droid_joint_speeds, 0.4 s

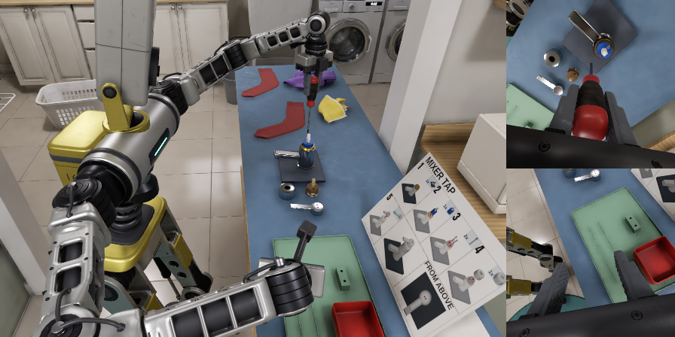R joints 100 65 -96 96 -45 71 -66, 448 -209 276, 0 71 -71, 100 0 1, 55. L joints 104 67 -78 75 93 -114 143, 441 457 335, 1 -7 -100, 73 68 -4, 29. Torso joints 451. Base. Camera 456 -671 882, -14 77 -62, 98 18 0

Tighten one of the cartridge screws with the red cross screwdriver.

[0.00, 0.00, 0.00, 0.00, 0.00, 0.00, 0.00, 0.50, -0.12, 0.07, -0.04, -0.07, -0.19, 0.12, 0.22, 0.83, 0.000, 0.000, 0.000, 0.000]
